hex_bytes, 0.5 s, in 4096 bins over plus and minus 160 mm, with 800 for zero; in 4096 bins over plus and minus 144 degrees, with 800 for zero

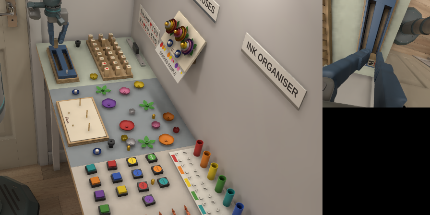R -345 940 1568, 0 100 0, -93 0 -36, 17. Base. Camera 1886, 8 62 78, 99 -13 0

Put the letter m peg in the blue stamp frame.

7D683D8D17FF7FC7FCFEC800800800
